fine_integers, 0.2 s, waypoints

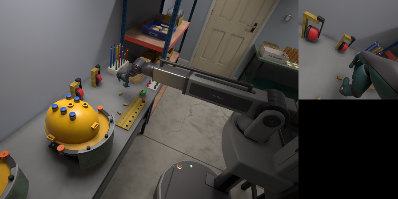R 784 -111 134, 4 -2 -100, 89 -46 4, 15, tips 17 24 104, 17 72 106, 6 36 87, -8 32 78, -18 32 70. Base. Camera 395 671 782, 18 -74 -65, -91 -38 18
78420,-11133,13408,26515,16201,338,1486,1685,2405,10391,1711,7179,10582,606,3604,8653,-828,3156,7783,-1827,3220,6997,0,0,0

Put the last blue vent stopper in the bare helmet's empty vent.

78554,-15586,10219,27441,14395,219,1505,1680,2400,10390,1705,7158,10572,575,3654,8643,-829,3151,7772,-1790,3240,7028,-5,-22,-4
